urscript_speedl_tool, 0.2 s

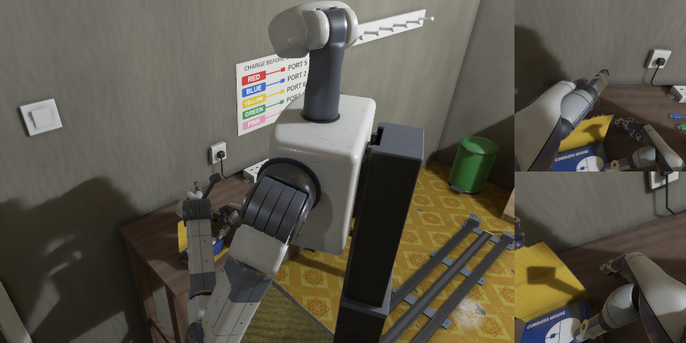R -140 856 987, -78 54 -31, -37 -1 93, 96, tips 20 -11 124, 21 100 126, 4 104 126, -13 105 121, -28 103 103. L -160 743 947, 35 74 57, 80 7 -59, 0, tips 65 -96 80, 23 -80 105, 4 -84 111, -13 -78 106, -32 -68 91. Base. Camera 905, 0 54 84, 100 0 0

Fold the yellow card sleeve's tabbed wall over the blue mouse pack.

speedl(in_tool([0.000, 0.000, 0.000, 0.00, 0.00, 0.00]), a=5) # right
rq_move(34) # right
set_thumb([0.000, 0.000, 0.000]) # right
set_index([0.000, 0.000, 0.000]) # right
set_middle([0.000, 0.000, 0.000]) # right
set_ring([0.000, 0.000, 0.000]) # right
set_little([0.000, 0.000, 0.000]) # right
speedl(in_tool([-0.053, 0.170, 0.036, -0.44, -0.13, 0.51]), a=5) # left
rq_move(255) # left
set_thumb([0.000, 0.000, 0.000]) # left
set_index([0.000, 0.000, 0.000]) # left
set_middle([0.000, 0.000, 0.000]) # left
set_ring([0.000, 0.000, 0.000]) # left
set_little([0.000, 0.000, 0.000]) # left
set_base([0.000, 0.000, 0.00])
